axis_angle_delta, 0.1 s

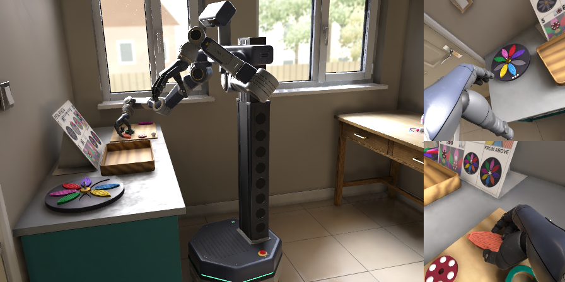R 482 -453 25, -17 59 -79, 96 27 0, 20, tips 15 22 124, 16 70 125, 7 44 72, -10 41 64, -22 40 57. L 395 297 343, 0 0 -100, -100 0 0, 96, tips 15 12 123, 21 -106 124, 4 -106 125, -13 -107 122, -28 -104 102. Base. Camera 732 1565 547, -35 -89 -28, -93 38 -4

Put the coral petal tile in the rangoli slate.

right position: 0.2 0.0 1.1; rotation: 0.06 0.10 -0.99 0.2; gripper: 0.5; thumb: 0.1 1.6 -0.3; index: 0.1 -1.4 -0.3; middle: 0.0 0.0 -0.3; ring: 0.0 0.0 -0.3; little: 0.1 0.0 -0.2
left position: 0.0 0.0 0.0; rotation: -1.00 0.05 0.01 0.1
base: 0.0 0.0 0.0
